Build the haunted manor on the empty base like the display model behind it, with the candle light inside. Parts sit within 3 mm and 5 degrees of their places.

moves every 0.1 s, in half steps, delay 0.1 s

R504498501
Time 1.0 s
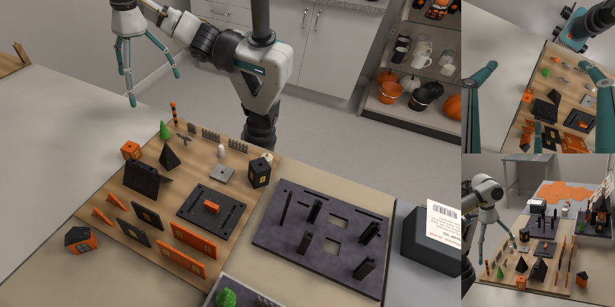C547 R438607422500600500582500442175t500404700i583548700m417548700e397559496

B500505504
B499518515
B498535528
B497546536
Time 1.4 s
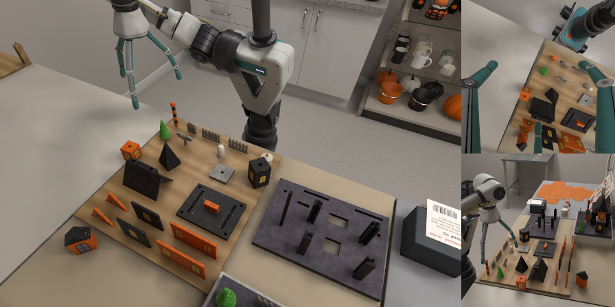C547 R442608418501600499583499444175t500404700i583548700m417548700e399559492

B497548537
B498538531
B499520518
hold
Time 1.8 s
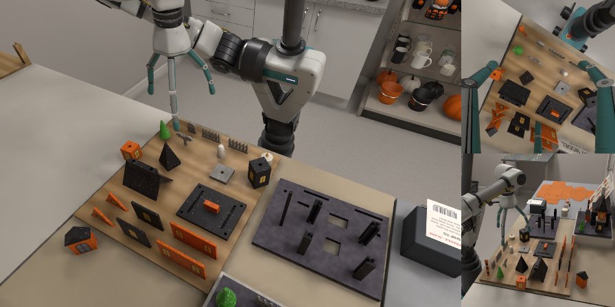C547 R466607399499600501588501452175t500404700i583548700m417548700e415558468

hold
hold
hold
R509496496
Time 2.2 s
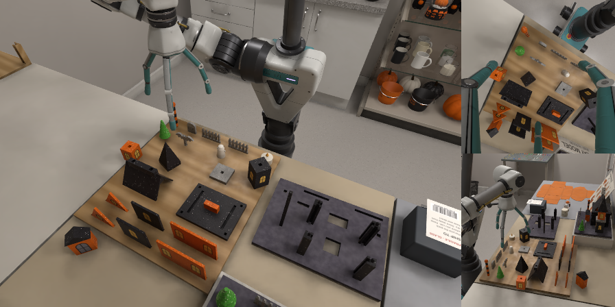C547 R464607400501600500588499453175t500404700i583548700m417548700e414561469

hold
hold
hold
hold
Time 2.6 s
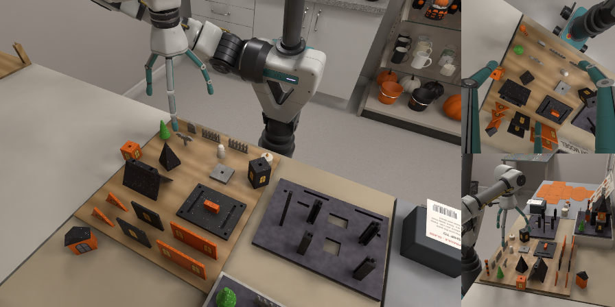C547 R466607399500600500588500453175t500404700i583548700m417548700e415559467

hold
R521488495500504500500t500503500i497499500m503499500 B500500500
R546476484500508500500t500509500i492496500m508496500
R581472471500516500500t500512500i490494500m510494500
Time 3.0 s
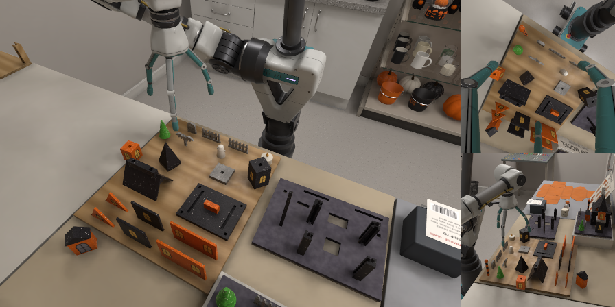C547 R467607399501600500588500452175t500406700i581547700m419547700e415559467

R607476460500520502500t500511500i491494500m509494500
R625484456500524500500t500511500i491494500m509494500e558432429
R632490452498526500500t500511500i491495500m509495500
R635496453498526500500t500511500i491495500m510495500
